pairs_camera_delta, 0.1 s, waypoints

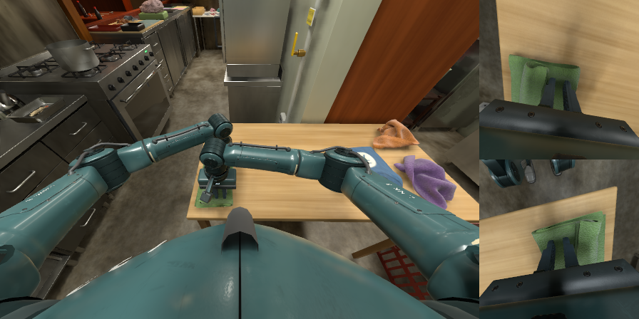R -67 123 560, -1 67 74, -100 0 -1, 17. L -61 38 635, -1 66 75, 100 1 0, 16. Base. Head 0 49. Camera 1330, 0 -66 -75

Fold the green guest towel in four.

R: position x=-4 y=+0 z=+0 rotation rx=+0.0 ry=-0.1 rz=+0.1 grip=+7 | L: position x=-4 y=+0 z=+1 rotation rx=+0.0 ry=-0.4 rz=+0.3 grip=+7 | base forward=+0 left=+0 turn_left=+0.0 | head pan=+0.8 tilt=-0.2
